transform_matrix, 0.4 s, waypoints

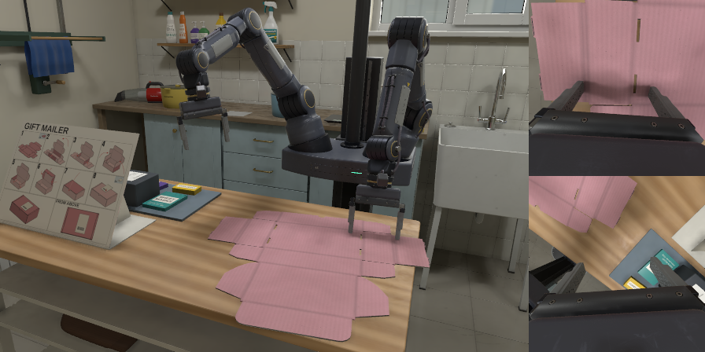R 523 -319 219, 1 17 -99, 69 -72 -12, 110. L 495 168 17, 27 2 -96, 9 -100 0, 110. Base. Camera 1515 272 498, -88 -36 -32, -39 92 1
right matrix: 0.727 0.686 0.009 0.523 0.675 -0.717 0.172 -0.319 0.125 -0.119 -0.985 0.219; gripper: 0.110
left matrix: 0.957 0.090 0.274 0.495 0.087 -0.996 0.025 0.168 0.275 0.000 -0.961 0.017; gripper: 0.110
base: 0.000 0.000 0.000

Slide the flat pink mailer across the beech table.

right matrix: 0.728 0.685 0.011 0.523 0.674 -0.719 0.171 -0.319 0.125 -0.117 -0.985 0.220
left matrix: 0.968 0.003 0.252 0.476 0.004 -1.000 0.000 0.177 0.252 0.001 -0.968 0.013
